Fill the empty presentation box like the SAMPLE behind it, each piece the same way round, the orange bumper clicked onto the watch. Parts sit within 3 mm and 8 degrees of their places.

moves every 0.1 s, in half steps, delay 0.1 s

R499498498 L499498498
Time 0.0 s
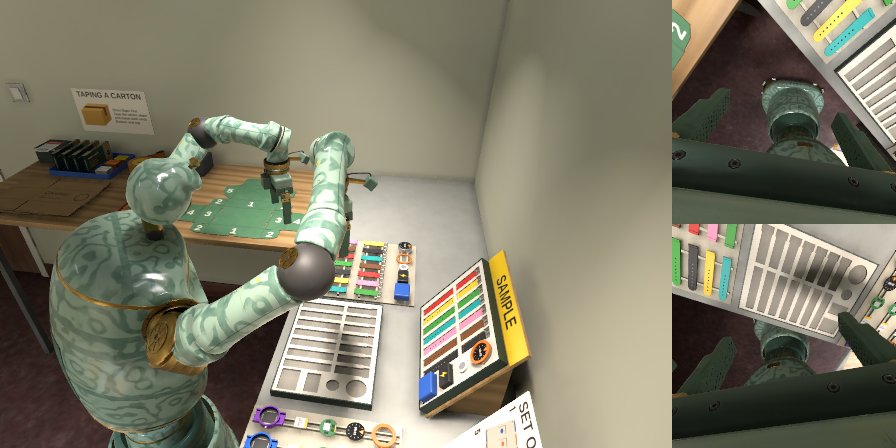C533 R493644457500600500537500407110e481610389 L456660516500600499538499408110e398617559

R499496498 L499496498
R497488500e494488499 L497488500e494484495
R496478498e492476499 L497478500e489470491
R496468498e487466499 L496468498e487460489
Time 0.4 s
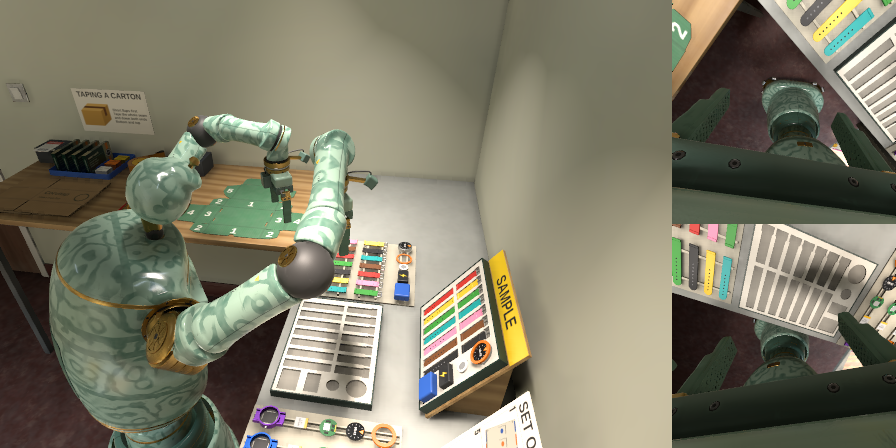C533 R493643457500600500537500407110e481609389 L456658516500600499538499408110e397616558

R496462498502500499500e486460501 L496462498e488456487
R497454500e483454500 L497454500502500499500e487452485
R497448500e481450504 L497446500e487448485
R497448500e482450506 L499448498e489450485
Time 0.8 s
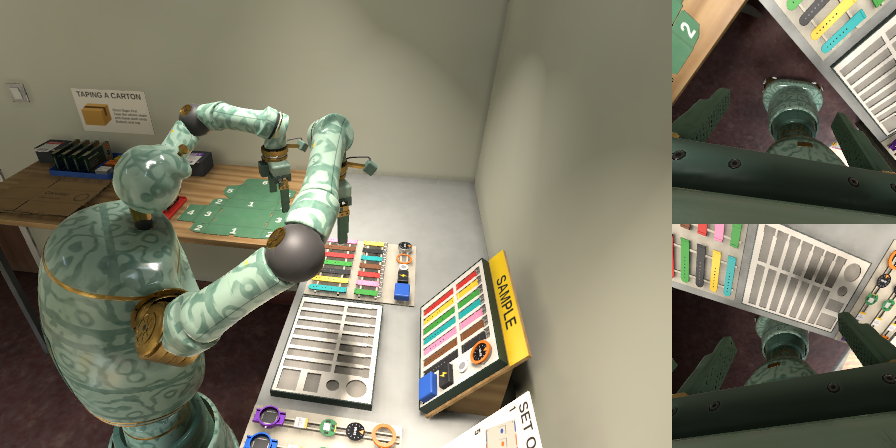C533 R492635457501600501537500407110e478601389 L456651516501600500538500408110e395606555

R499454498e485454503 L499456498e491454487
R500460500e487458502 L500460500e492458489
R500462500e490460503 L500462500e491460491
R500460500e490458503 L499460498e491458491
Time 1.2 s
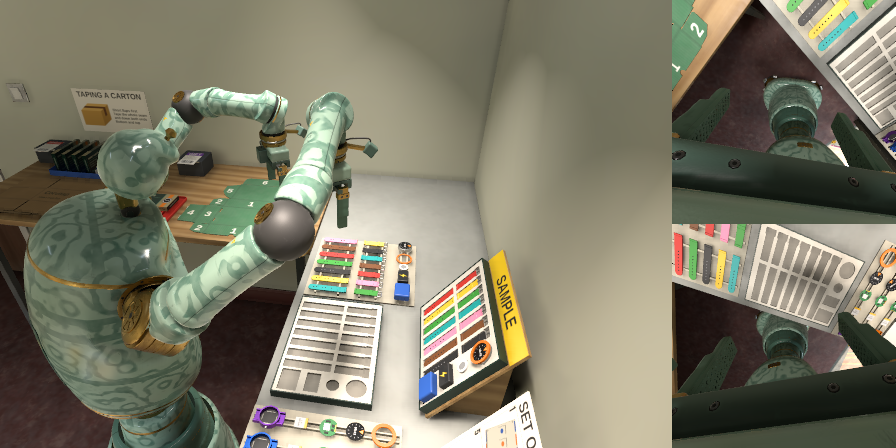C533 R492624457501600501537500407110e474590390 L455639516501600500538500408110e393596552

R499456498e487454502 L499456498e493456490
R497456500e488456504 L497456500e493456490
R498456501e486456505 L498454501e493456490
R500458500e488456504 L501458502e493458490
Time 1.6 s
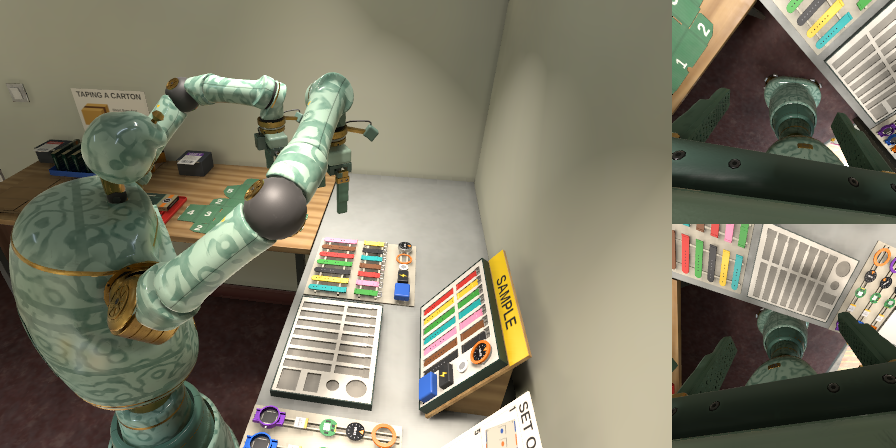C533 R492614457501600500537500407110e471581391 L455630515501600500538500408110e391586550

R500460500e490458503 L500462500e494460492
R500458500e490458503 L499458498e494458492
R500458500e491458504 L499458498e494458492
R499458498e491458504 L500458500e497460492
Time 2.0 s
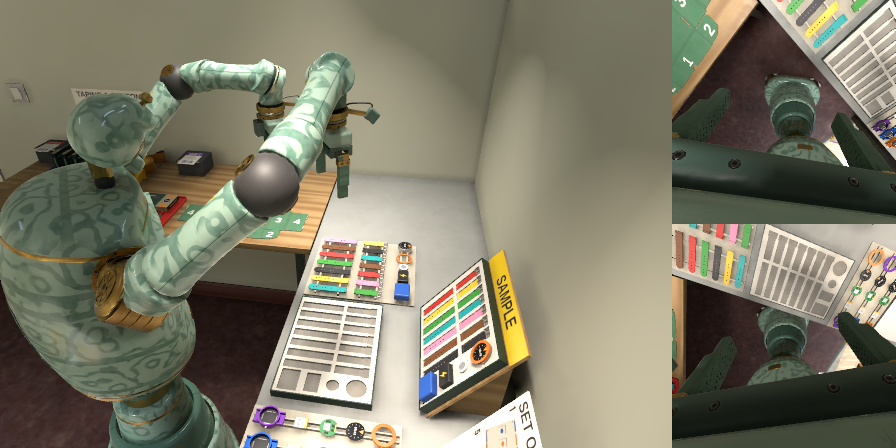C533 R492606457501600500537500407110e469572391 L455621516501600500538500408110e390577548

R500460500e488456504 L500460500e497462492
R498462501e481448504 L500460500e495460494
R497458500e475440503 L500460500e495460494
R495452496500500497500e476440500 L500458500e497458492
